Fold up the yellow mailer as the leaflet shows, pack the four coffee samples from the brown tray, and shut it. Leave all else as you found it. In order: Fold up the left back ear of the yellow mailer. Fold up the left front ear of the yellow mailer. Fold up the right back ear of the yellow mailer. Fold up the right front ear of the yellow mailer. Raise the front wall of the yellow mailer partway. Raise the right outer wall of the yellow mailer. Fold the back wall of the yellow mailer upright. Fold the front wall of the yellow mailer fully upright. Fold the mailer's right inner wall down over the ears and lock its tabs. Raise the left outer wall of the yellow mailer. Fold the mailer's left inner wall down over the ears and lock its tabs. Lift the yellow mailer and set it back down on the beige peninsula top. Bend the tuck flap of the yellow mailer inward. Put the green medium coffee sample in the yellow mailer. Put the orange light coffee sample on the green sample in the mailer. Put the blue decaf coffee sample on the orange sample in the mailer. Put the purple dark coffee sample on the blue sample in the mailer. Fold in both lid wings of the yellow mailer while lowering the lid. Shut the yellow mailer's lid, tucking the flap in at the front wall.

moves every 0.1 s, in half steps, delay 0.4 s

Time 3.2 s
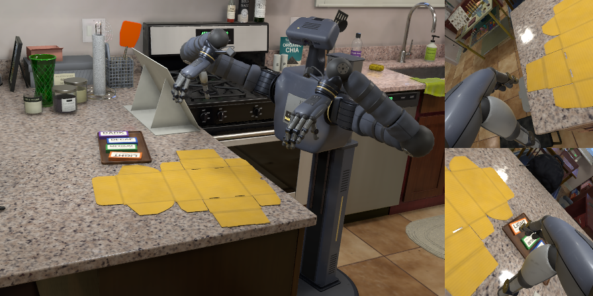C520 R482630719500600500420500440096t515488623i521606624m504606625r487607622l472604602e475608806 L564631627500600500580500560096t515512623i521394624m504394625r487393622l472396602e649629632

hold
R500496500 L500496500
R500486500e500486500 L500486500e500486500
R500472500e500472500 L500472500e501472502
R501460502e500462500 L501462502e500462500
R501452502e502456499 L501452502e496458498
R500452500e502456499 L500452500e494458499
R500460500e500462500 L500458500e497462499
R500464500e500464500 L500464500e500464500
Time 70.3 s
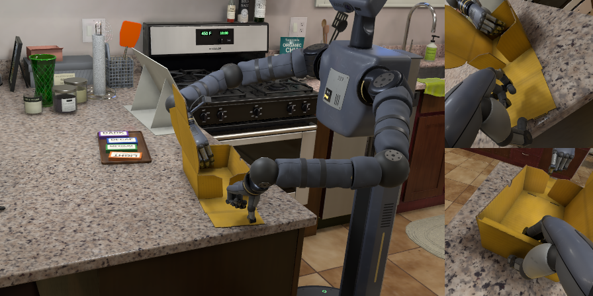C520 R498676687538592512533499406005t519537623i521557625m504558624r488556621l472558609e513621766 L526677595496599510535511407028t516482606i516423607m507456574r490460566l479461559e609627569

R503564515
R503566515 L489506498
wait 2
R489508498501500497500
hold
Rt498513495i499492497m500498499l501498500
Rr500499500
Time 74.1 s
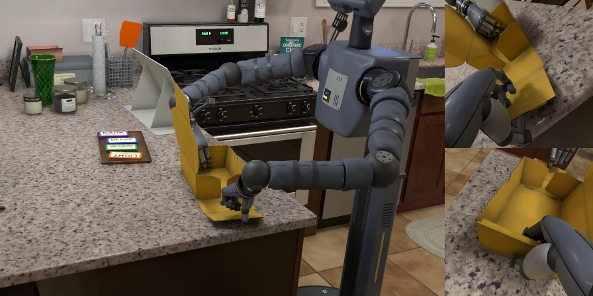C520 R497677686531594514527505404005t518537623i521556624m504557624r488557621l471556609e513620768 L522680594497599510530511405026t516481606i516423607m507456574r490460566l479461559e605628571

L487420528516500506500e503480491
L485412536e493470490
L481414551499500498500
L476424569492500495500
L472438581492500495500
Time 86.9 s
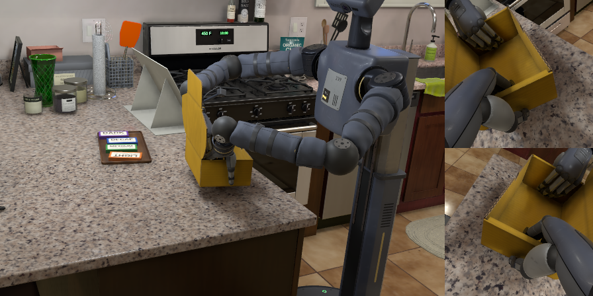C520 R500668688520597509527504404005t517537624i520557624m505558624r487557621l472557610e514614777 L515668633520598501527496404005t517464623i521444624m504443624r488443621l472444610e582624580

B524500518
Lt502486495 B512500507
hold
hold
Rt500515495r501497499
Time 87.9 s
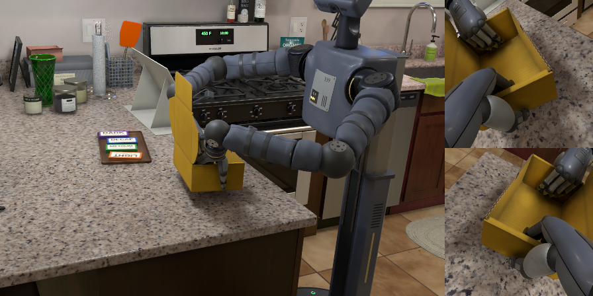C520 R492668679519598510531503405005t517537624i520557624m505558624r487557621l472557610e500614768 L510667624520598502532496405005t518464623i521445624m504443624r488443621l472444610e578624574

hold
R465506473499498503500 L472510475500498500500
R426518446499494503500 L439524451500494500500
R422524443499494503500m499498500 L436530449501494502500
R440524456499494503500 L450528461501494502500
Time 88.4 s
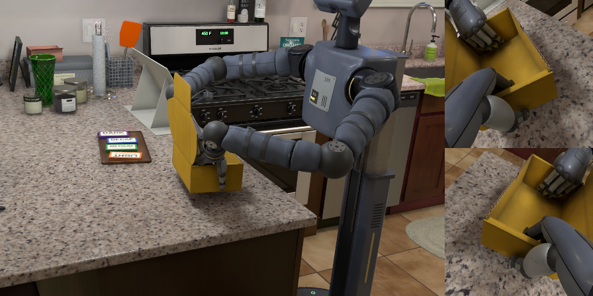C520 R491669678520597510531504405005t517537624i520557624m505558624r488557622l472557610e500614768 L508668623520598503532496405005t518464623i521445624m504443624r488443621l472444610e578624575

R464520474498496504500 L471520478
R481520486498498504500 L487518492
R490524495 L492520498498498501500
R492526495 L493522500498498501500
R496518498t501515494r500496498 L496514501
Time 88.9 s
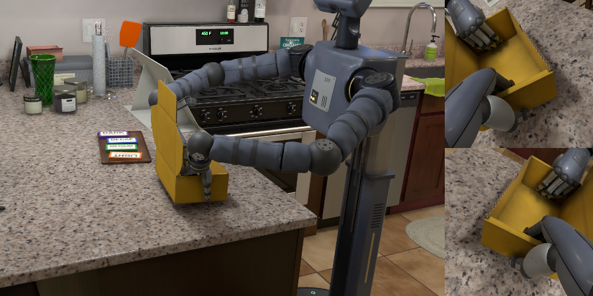C520 R476673667518598511536504407005t517537624i520557624m504558624r488557622l472557610e498617750 L496674614520598504536497407005t518464623i521445624m504443624r488443621l472444610e571625580

hold
L498504501
L498504501
R499506498t500511496i500496499m500499499r500498499
Rt500504499i500499500m500499500r500499500e497492499
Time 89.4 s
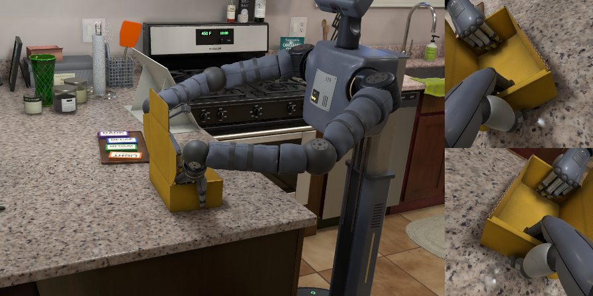C520 R473678666517598510537503407005t517537624i520556624m504557624r488557621l472557610e499620745 L494678612519598504537496407005t518464623i521445624m505443624r488443621l472444610e568626583

R499504498t500499500i500501500m500501500r500501500l500501500
R497502499t500498500i500502500m500503500r500503500l500503500
R499494503t500498500i500504500m500504500r500504500l500504500
R507458507498500501500t500497500i500505500m500505500r500505500l500505500
R514418510496500501500t499492500i500508501m500507501r500509500l500511500
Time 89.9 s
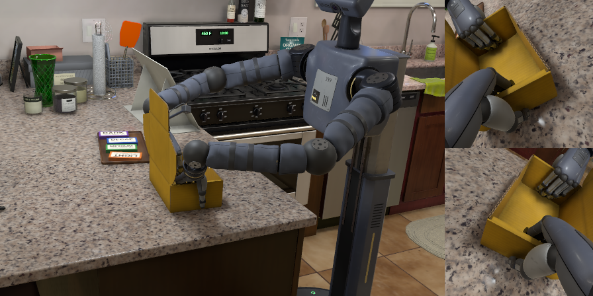C520 R473678666517598510537503407006t517536624i521556624m504557624r487556621l472556609e498619745 L494678612519598504537496407005t518464623i521445624m505443624r488443621l472444610e568627583

R514400510496500501500t499493500m500506501l500510500
R512400507496506501500t499495500i500505501
R507400500492528505500m500502500e498454552
R507400493486552512500e504448572
R513400487485566514500e508442571
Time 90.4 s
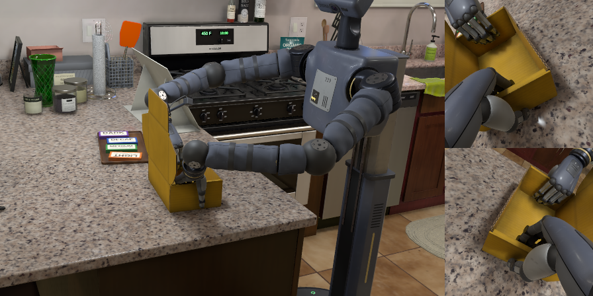C520 R475669666516598508537502407017t517531624i521562624m503563624r487563621l473563610e497615749 L494678613519598504537496407005t518464623i521444624m504443624r488443621l472444610e568627583

R515400478484570515500
R515404471484568515500
R511406466483568514500
R501402461481568515500
R489398454478568517500
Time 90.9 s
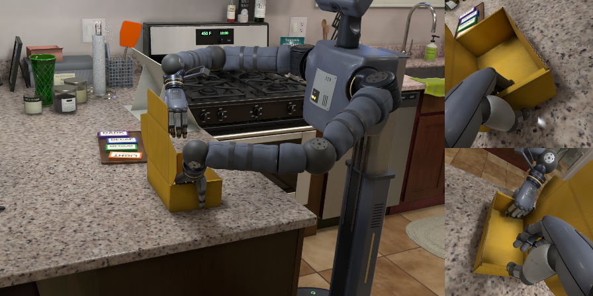C520 R477641665508600495503495400026t516526624i521567625m503567625r487568621l473570609e498601765 L494678613519598504537496407005t518464623i521444625m504443624r488443621l472444610e568626583

R470404443476568518500
R453418432477568520500
R435450433484570515500e498464384
R425482439491570508500e506474377
R447498463496546505500
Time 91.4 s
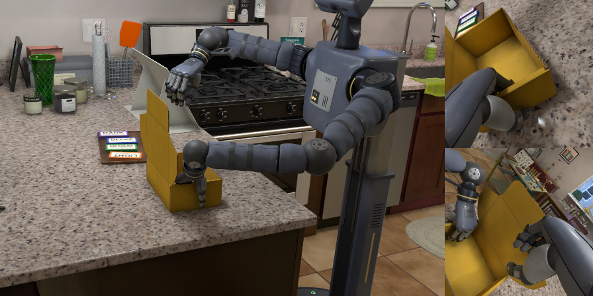C520 R477613655484597480446474420027t516526624i521567625m503568625r487568621l473570609e499585765 L494678613519598504537496407005t518463623i521444625m504443624r488443621l472444610e568627583

R480504487499518503500
hold
hold
R498502501
hold
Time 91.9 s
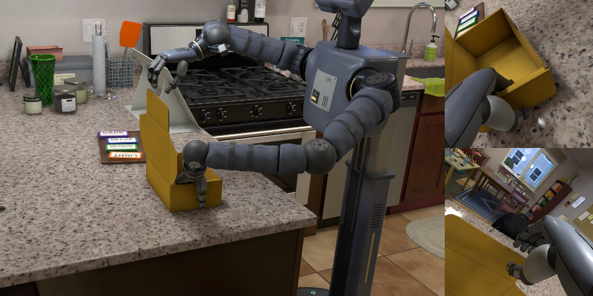C520 R462601640461591484416458465027t516526624i521567625m503568625r487568621l473570609e499576737 L494678613519598504537497407005t518463623i521444625m504443624r488443621l472445610e568627583

R500500500
R501498502
hold
hold
hold
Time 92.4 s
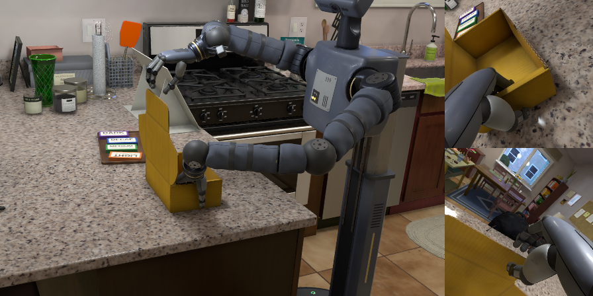C520 R461601640460591485416458467027t516526624i521567625m503568625r487568621l473570609e499577737 L494678613519598504537497407005t518463623i521444625m504443624r488443621l472445610e568627583

R493514497t499505500i500495500m501496500r500496500l500495500 Lt501488496i499510497r500502499
R487526494
R485530491t500505500i500495500m500495500r500496500l500495500
R487528492497500499500t500504500i500495500m500496500r500496500l500494500
R492526495t500504500i500495500r500496500l500494500
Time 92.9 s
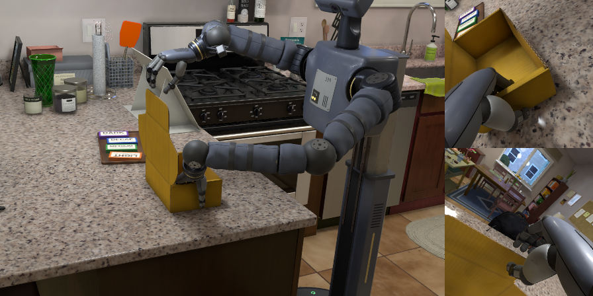C520 R461601640460591485416458467026t516526624i521567625m503567625r487568621l473570610e499577737 L494678613519598504537497407005t518463623i521444625m504443624r488444621l472445610e568627583

Rt500504500i500494499r500496500l500494500 Lt501486496i500510496m500502500r500501500l500501499
Rt500504500i500493499m500496500r500496500l500494500
R499528498502500499500t500504500i500493499m500496500r500496500l500494500
R512530504495500515500t500504500i500493499r500496500l500495500
R525536510489500534500t500504500i500497499m500501500r500495500e493522519
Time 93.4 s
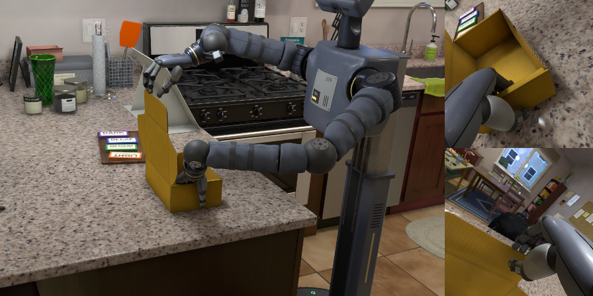C520 R458604639459590483416456468015t515533624i521562626m504564625r487561621l473561610e498580736 L494678613519598504537496407005t518463623i520444625m504443624r488444620l472445609e568627583

R528542510486500540500t500504500m500501500r500495500e493530514
R523548509484500541500t500504500r500495500e493538504
R515558505485500543500t500502499i500491498r500502500l500504500e493548497
R511568502486500540500t500505498i500487497m500494499e494558487
R499580498488500532500e496558483
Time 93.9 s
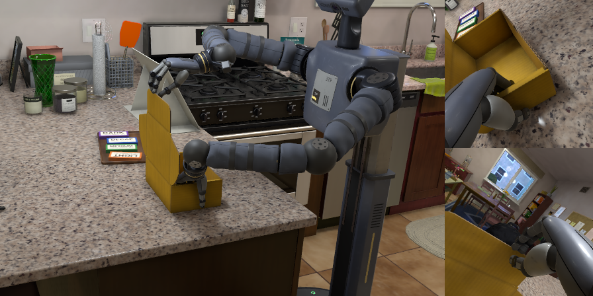C520 R462605641442578477427438472010t515539624i521563627m504565625r487554621l473553610e498581739 L494678613519598504537496407005t518463624i521444625m504443625r488444621l472446609e568626583

R486588493492498524500i499481496
R478582488495500518500t500502499m501487496
R479562490494500516500t500503499i499490497
R480556492497500514500t501503499m500498499e504536481
R477554491498500511500t501504498i500493498e506532480 Le502496499
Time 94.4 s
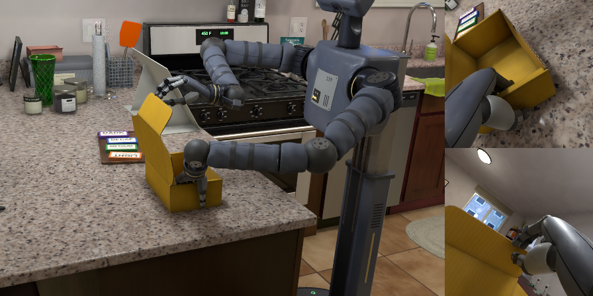C520 R465615642417545467458411485008t515545623i522566627m503570628r487555621l473557610e496592737 L494678613518598504537496407005t518463624i521444625m504443625r488444621l472446609e568626583

R472552490497500509500t501505498m500499500e507534478
R473548491495500508500t500496501i500497499m500501500
R482532495i500498499
R492514498 Li499512496m500502499
Rt501508497i499493498m500498500
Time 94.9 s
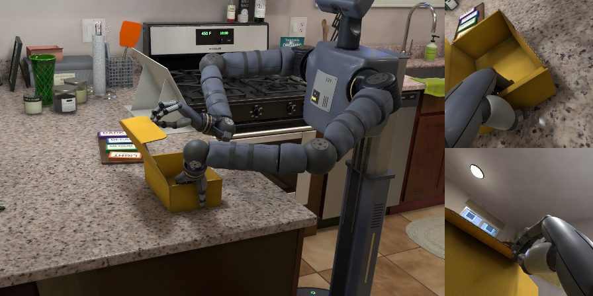C520 R459630639411531465472405489000t516547622i521557625m504562625r487556621l473557610e497605732 L494678613519598504537497407005t519463624i521444625m504443625r488444621l472446609e568626583

Rt502513495i499491497m500497499
Rt501513495i499491497m500497499
Rt501502499i500496498m500501500
R502488503505502490500t501499500i500498499m500503501r500502500l500502500 Lt500493498i500506498m500501500
R514458507511502473500t500487502i500506500m500507501r500509501l500507500 L501504497t500499500i500501500m500501500r500501500
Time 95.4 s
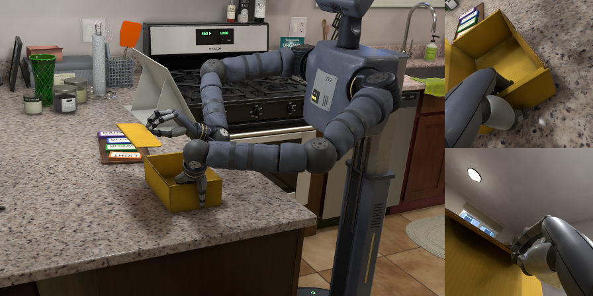C520 R456634638411527465474404491000t516546622i521556625m504561625r487556621l473557610e498609729 L494678613519598504537497407005t519463624i521444625m504443625r488444621l472446609e568626583

R521440510514500467500t500476503i500514501m500511501r500512500l500512500e489436534 L501502497t500501500i500498500m500498500r500498500l500498500
R523444509511498473500t500475503m500511501r500514500l500513500e491442527 Lt500503500i500497500m500497500r500497500l500497500
R522454507508500480500t500483501i500514500r500512500l501509500e496458519 L504474499501500502500t500504500i500496500m500496500r500495500l500495500e501502497
R520462506506500484500i500510499m500504500l500508499e500468514 L510428505t499508500i500491500m500491501r500491500l499490500e515472478
R524460508506500487500i500506500e499468513 L514402507502500503500t498514500i500485499m500486500r500490500l500482501e515456469
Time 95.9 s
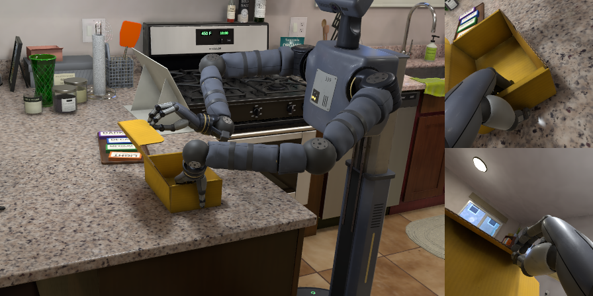C520 R459629639415540467462409486006t515541623i521560625m504565625r487561622l473562610e497605732 L494678613519598504537497407006t519464624i521443626m504443625r488444621l472446609e568626583

R530456514506500487500i500500501e502468513 L515402505503502505500t497512500i500488500m500488500r500489501l500485501e512462475
R541450516506500484500i500497500m500499500e503462515 L514414496506488501500r500491501l501490500e521474477
R555446522507500481500m500499500e503458512 L515428478510462493500i500498500r500494501e540480467
R548456519506500484500 L521442460513444487500l500498500e556480458
R524478508 L533446440513434487500
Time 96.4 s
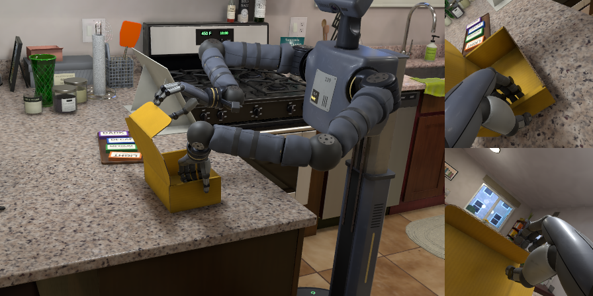C520 R465617642423557470447418479041t515520624i521577625m504575625r487575622l473576609e496593738 L496662614517598505537498407030t517475624i521430625m504431625r488433621l472430609e571621579

L536454434513430487500
L529464438515430486500
L517474449517432489500
L505482461519432497500
L495486467521432503500
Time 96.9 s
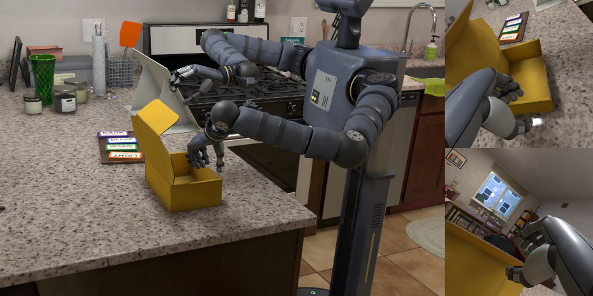C520 R476608646431567473437426476040t515519624i521574625m504574625r487575622l473577609e497585741 L502644604518596522573502432039t515480624i521426625m504426625r488426622l472423609e583615569

L487488465522432505500
L478490462523432506500
L470492458523432506500e536486493
L464494456522432505500e521488496
L457494456522432505500
